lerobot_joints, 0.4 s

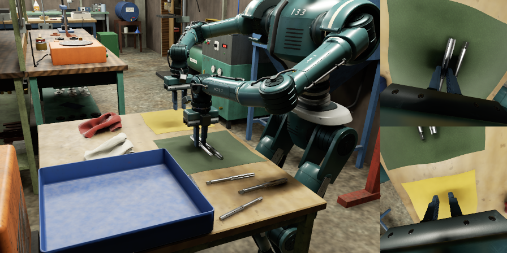R joints 67 56 -83 114 73 -84 -33, 398 -235 91, -1 0 -100, 100 1 -1, 24. L joints 63 11 -89 88 63 -85 -12, 407 -20 27, 1 0 -100, -100 1 -1, 15. Torso joints 435. Base. Camera 873 958 518, -37 -85 -37, -92 40 2
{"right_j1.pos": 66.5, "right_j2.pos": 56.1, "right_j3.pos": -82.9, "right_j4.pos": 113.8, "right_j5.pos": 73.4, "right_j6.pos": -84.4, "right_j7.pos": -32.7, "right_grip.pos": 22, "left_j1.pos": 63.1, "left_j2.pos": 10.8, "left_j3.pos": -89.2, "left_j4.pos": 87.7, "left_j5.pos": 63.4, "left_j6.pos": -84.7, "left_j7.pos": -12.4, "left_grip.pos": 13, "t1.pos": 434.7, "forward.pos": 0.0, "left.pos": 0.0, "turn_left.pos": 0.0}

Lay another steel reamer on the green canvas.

{"right_j1.pos": 66.5, "right_j2.pos": 56.1, "right_j3.pos": -82.9, "right_j4.pos": 113.8, "right_j5.pos": 73.4, "right_j6.pos": -84.4, "right_j7.pos": -32.7, "right_grip.pos": 22, "left_j1.pos": 62.4, "left_j2.pos": 10.6, "left_j3.pos": -89.6, "left_j4.pos": 86.7, "left_j5.pos": 62.7, "left_j6.pos": -83.8, "left_j7.pos": -12.8, "left_grip.pos": 0, "t1.pos": 434.8, "forward.pos": -0.2, "left.pos": 0.1, "turn_left.pos": 0.0}
